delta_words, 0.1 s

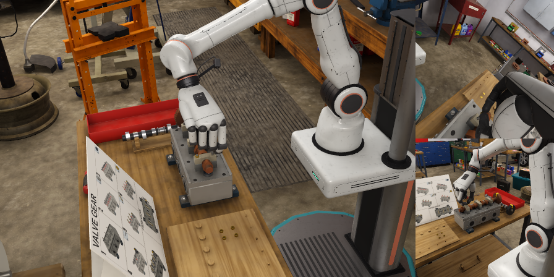R -30 788 1104, -1 100 0, 47 0 -88, 0, tips 25 55 154, 26 79 157, 10 62 94, -14 59 84, -30 58 76. Base. Camera 958, -3 56 83, 100 5 0

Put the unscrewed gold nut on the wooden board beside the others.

R right 9 up 11 near 28 cw 10t500503499i500498499m500500502r500500501l501499501 B500500500
